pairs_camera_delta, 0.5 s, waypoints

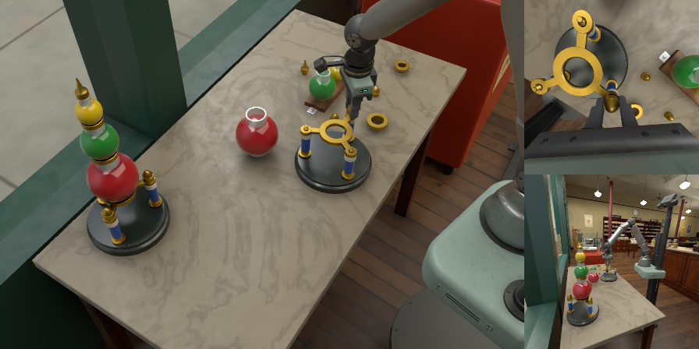R 220 -161 1357, 3 64 77, -18 -75 63, 25. Base. Camera 1085, -3 -64 -77

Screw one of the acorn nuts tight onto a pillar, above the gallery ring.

position x=+0 y=+0 z=+0 rotation rx=+1.8 ry=+40.0 rz=+48.2 grip=-24 | base forward=+0 left=-1 turn_left=+0.0
